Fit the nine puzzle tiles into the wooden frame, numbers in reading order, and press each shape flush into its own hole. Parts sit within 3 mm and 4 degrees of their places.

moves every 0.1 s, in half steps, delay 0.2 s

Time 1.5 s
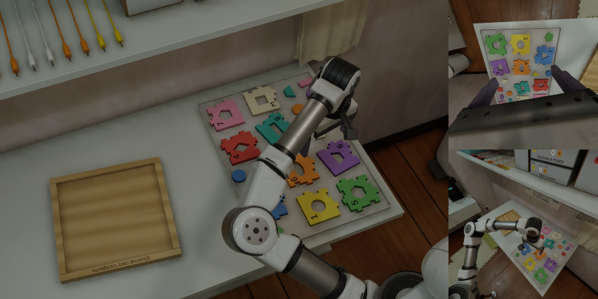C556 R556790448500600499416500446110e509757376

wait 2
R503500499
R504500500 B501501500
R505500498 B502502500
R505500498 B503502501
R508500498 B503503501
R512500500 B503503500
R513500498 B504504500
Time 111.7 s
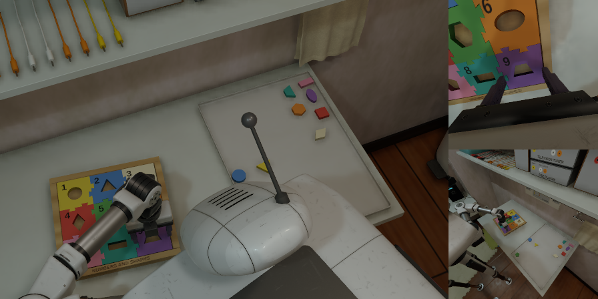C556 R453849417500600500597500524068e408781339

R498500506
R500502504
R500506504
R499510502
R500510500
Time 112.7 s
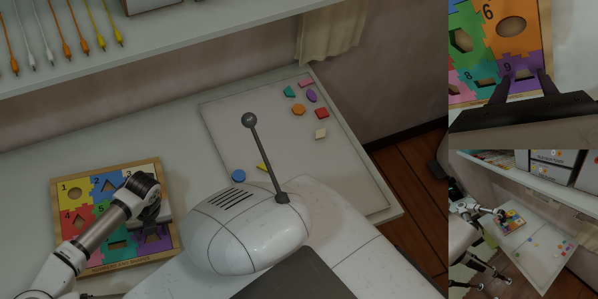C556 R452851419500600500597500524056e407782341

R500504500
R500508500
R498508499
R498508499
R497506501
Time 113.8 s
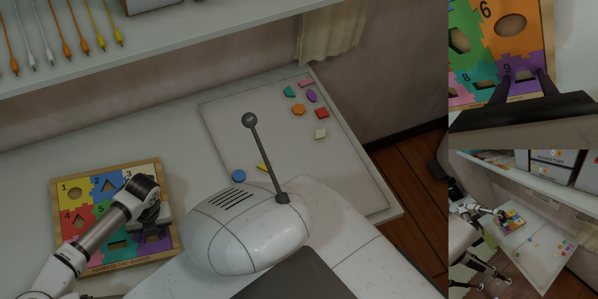C556 R452853419500600500597500523056e407783341

R555472536
R580480545500498500500
R598488547500496500500
R612492541e510490642
R619496534501496498500e525492645
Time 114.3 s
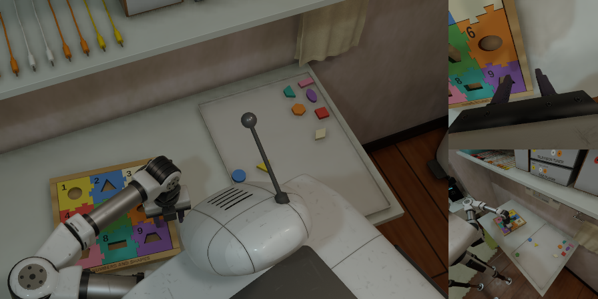C556 R466846427500600500597500525049e406779357

R625498521501496498500e538490644
R627500510e552492644
R627502499501498498500
R624502489501496498500
R618504479501496498500
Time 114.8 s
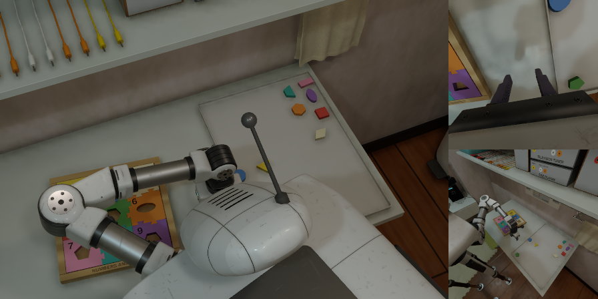C556 R499846433500600499596500527049e414775396

R609508471501496498500
R590512468
R572514470500498500500
R550518478
R531520485
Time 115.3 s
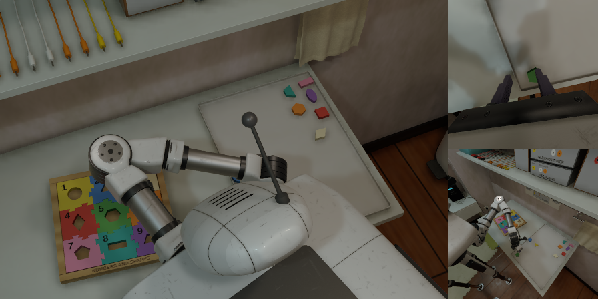C556 R526848426500600500595500530049e436773426

R514514493
hold
R500500500
hold
R500502500
R501508498499498497500
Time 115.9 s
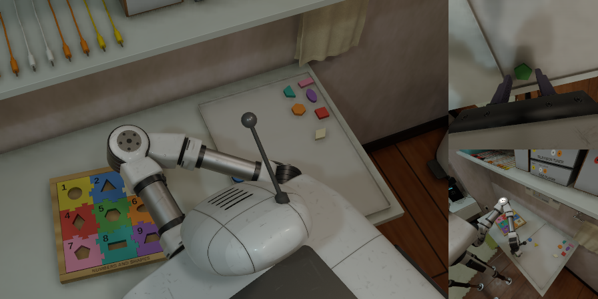C556 R532851423499600500595501531049e445774433

R502516497
R502520497
R501522498
R500516500
R499510502
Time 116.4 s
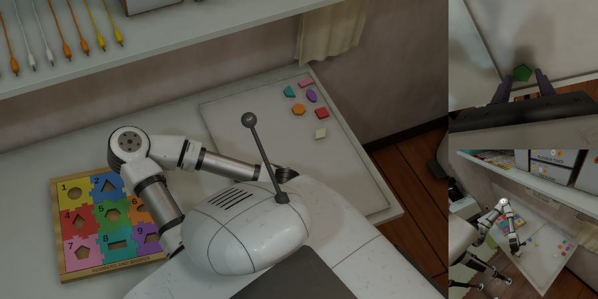C556 R533855423501600500595499532049e445776434

R499506502
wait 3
R501500498500500500497
R500500500500500500496
R500500500
hold
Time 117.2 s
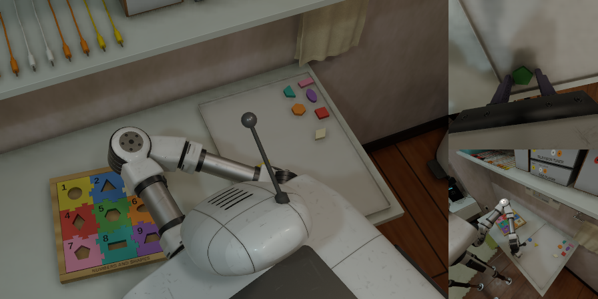C556 R533857423501600500595499532049e445777434

hold
R500500500500500500497
hold
R500500500500500500497
hold
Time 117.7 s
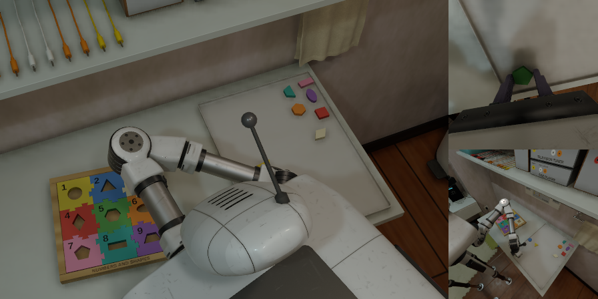C556 R533857423501600500595499532042e445777434

R500500500500500500497
hold
hold
hold
R500482500
R496462502
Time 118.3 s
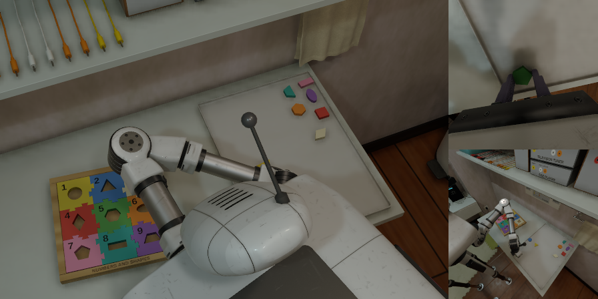C556 R533857423501600500595499532037e445777434

R479452517
R458454532500498500500e450486456
R431464548500494500500e427498436
R409474556500494500500
R393484555499494502500
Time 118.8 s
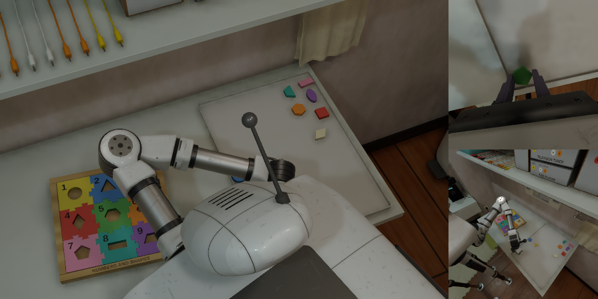C556 R527847428501600500594499533036e435773425

R385490549499494502500
R380494539500492500500
R376496529502492501500
R372498517501494503500
R371500507499494502500
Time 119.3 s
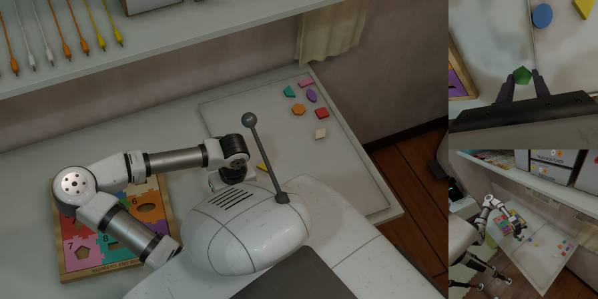C556 R500843440501600500592499538036e418774404

R372500496500494500500
R373500487500494500500e475518388
R375500476499494502500
R377502466499494502500
R381504456501494503500
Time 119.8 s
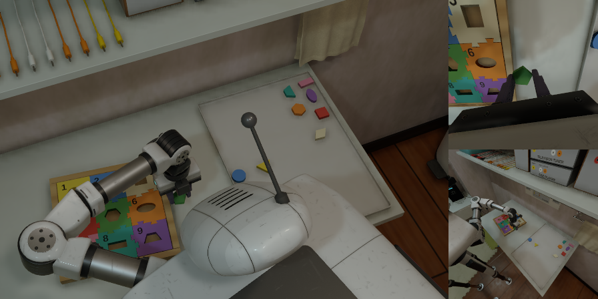C556 R466843441501600500590499543036e407777373

R384504447501494503500
R388504437499494502500
R394506432500494500500
R403508425500494500500
R413510425499494502500e529516411
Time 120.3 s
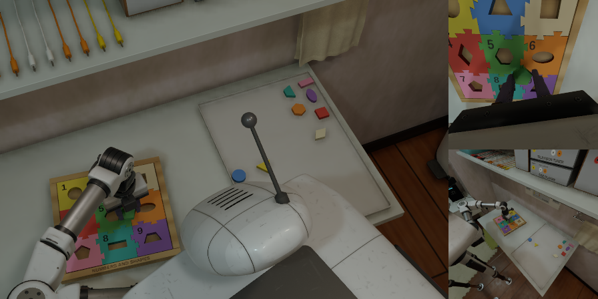C556 R434844429501600500588499548036e407780343

R429510430499496502500
R445512441500496500500
R463514454
R476516470
R488512485
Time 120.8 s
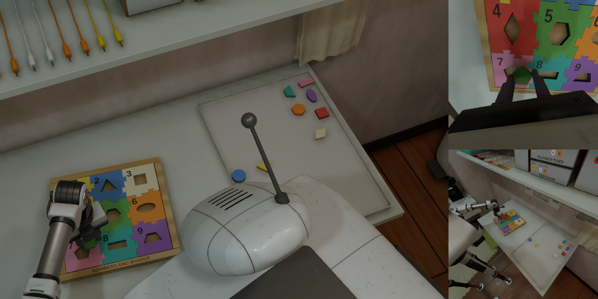C556 R413847410501600501585499552036e415784320

hold
hold
hold
R498508506504498498500
R495514511509496494500
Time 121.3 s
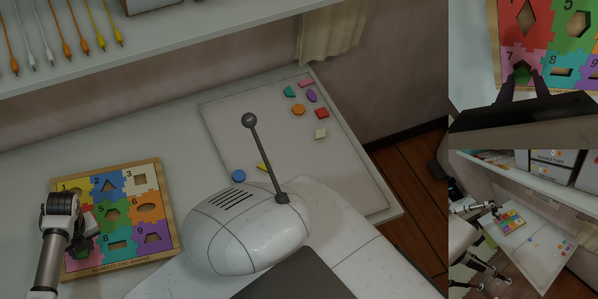C556 R410849406501600500585499553036e417785316

R496516509
R500512504
R500508500
R500506500
R500504500
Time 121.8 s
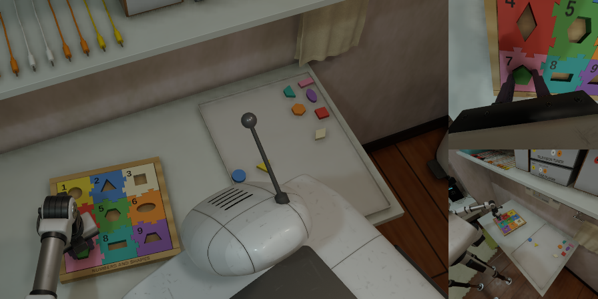C556 R410852408504600504584495554036e416788316

R500504500
R500504500
hold
hold
hold
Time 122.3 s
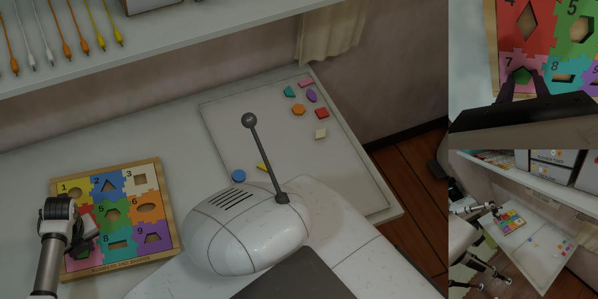C556 R410853408503600504584495554036e416789316

R500500500500500500509
hold
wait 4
R496498500495500504460
R494496498490500508460
R497496498491500506460
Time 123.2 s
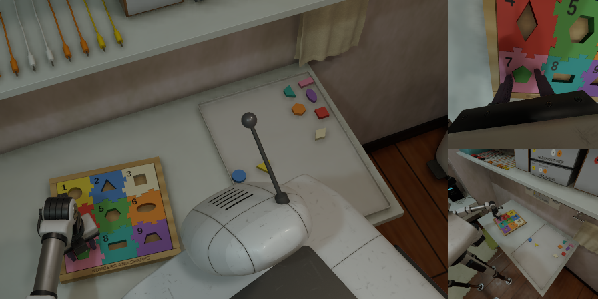C556 R410853408503600504584495554045e416789316

R500500500
R500506500500500500463
R500510500
hold
R500504500
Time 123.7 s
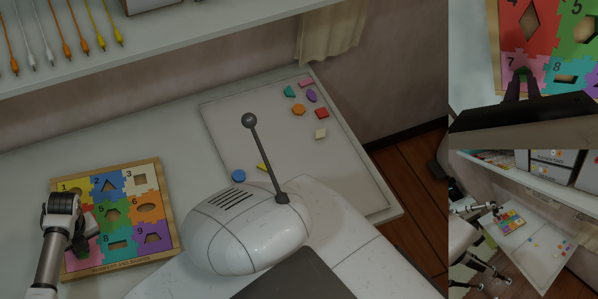C556 R409853408500600499584501554001e415786318

hold
hold
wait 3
R505486503500502500540
R513470509500506500540
R536466521500516500540
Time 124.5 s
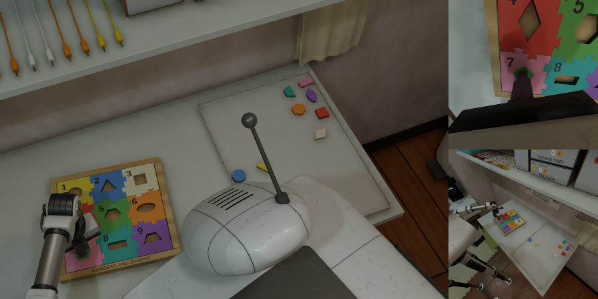C556 R409854408500600499584500554000e415786318

R558472535500526500540
R583480549500536500533
R598486559500542500500
R606492564498546499500e467500591
R610494566498548499500
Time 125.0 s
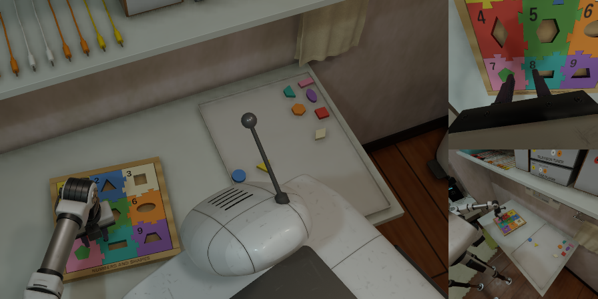C556 R421847415499600500593501538045e412782325

R611496567501550498500
R612498566501550498500
R612500566501548498500
R611500567500548500500
R611500567500548500500
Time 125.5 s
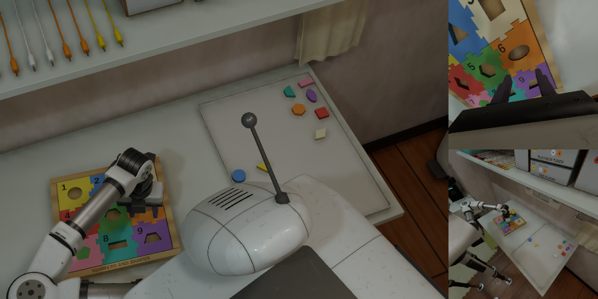C556 R450845432500600499600500494049e405781354

R611502567501548498500e525510638
R612504566501550498500e538514637
R611504565501548498500
R607506562501546498500
R601508561501544498500
